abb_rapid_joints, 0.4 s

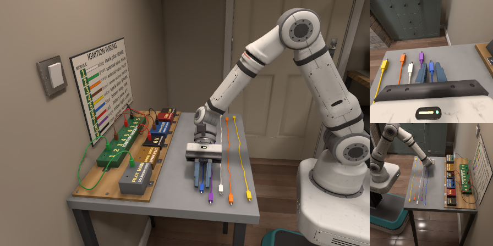R joints -12 26 119 67 63 39, 457 273 867, -20 80 -57, 97 25 1, 22. Torso joints 364. Base. Camera 279 785 1350, 36 -81 -46, -92 -39 -4
MoveAbsJ [-12.1,26.1,119.1,66.9,63.3,39.1], vmax, fine, tool0;
g_MoveTo 21.5;
Set_torso [363.7];
Set_base [0.0,0.0,0.0];

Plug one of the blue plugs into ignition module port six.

MoveAbsJ [-12.3,26.4,119.3,67.2,62.7,38.5], vmax, fine, tool0;
g_MoveTo 0.5;
Set_base [0.1,0.0,0.0];
